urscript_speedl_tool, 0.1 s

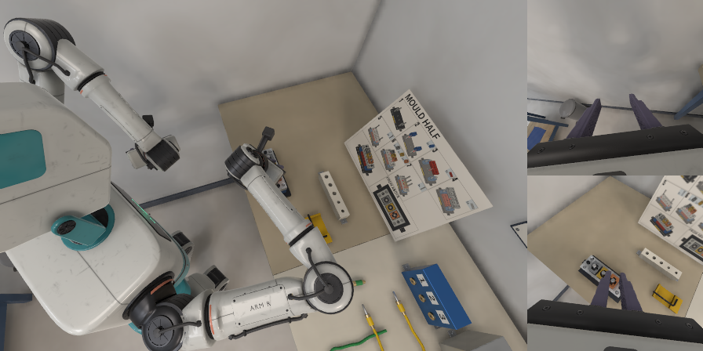R 48 726 367, 35 85 40, 75 1 -66, 21. L -372 714 425, -53 69 49, 79 20 57, 67. Base. Camera 1780, 1 91 42, 100 -1 0

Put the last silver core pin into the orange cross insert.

speedl(in_tool([0.011, 0.021, -0.196, 0.00, 0.00, 0.00]), a=5) # right
rq_move(214) # right
speedl(in_tool([0.000, 0.000, 0.000, 0.00, 0.00, 0.00]), a=5) # left
rq_move(122) # left
set_base([0.000, 0.000, 0.00])
